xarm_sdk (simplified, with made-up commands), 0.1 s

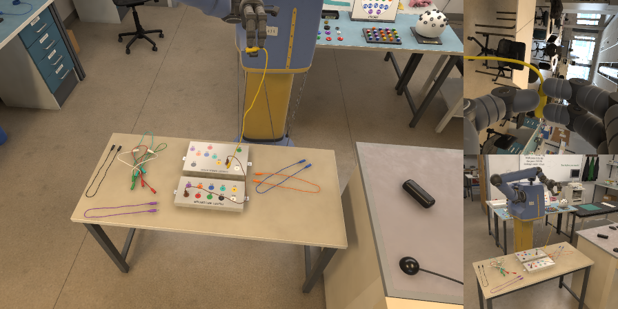R 823 -173 792, 95 7 -31, 31 5 95, 2, tips 0 -13 159, 15 11 161, -15 13 162. Base. Camera 1591 -226 1249, -64 -1 -77, -1 100 0
arm.set_servo_cartesian([822.6, -173.1, 791.7, 108.1, 1.4, 94.9])
arm.set_gripper_position(14)
arm.move_thumb(0.0, -12.8, 159.5)
arm.move_index(15.2, 10.9, 161.3)
arm.move_middle(-15.2, 13.4, 162.2)
base.move(0.0, 0.0, 0.0)

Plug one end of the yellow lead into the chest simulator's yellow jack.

arm.set_servo_cartesian([841.2, -110.5, 792.4, 107.8, -2.6, 97.9])
arm.set_gripper_position(0)
arm.move_thumb(0.0, 11.2, 141.5)
arm.move_index(15.2, -9.2, 147.3)
arm.move_middle(-15.2, -9.6, 147.2)
